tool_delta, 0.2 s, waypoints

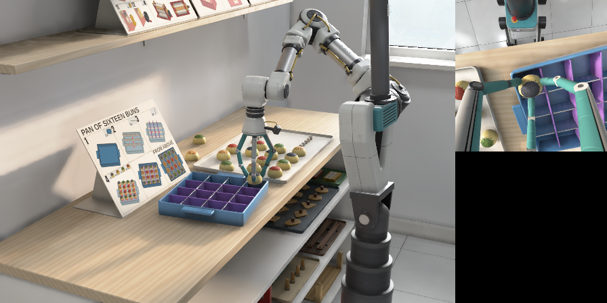R 84 747 1923, 0 100 0, -90 0 -43, 40, tips 0 -27 199, 23 13 199, -22 14 199. Base. Camera 821, 0 33 95, 100 0 0

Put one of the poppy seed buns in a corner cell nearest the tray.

R500500524500500500485t500501500i498499500m502499500 B500500500
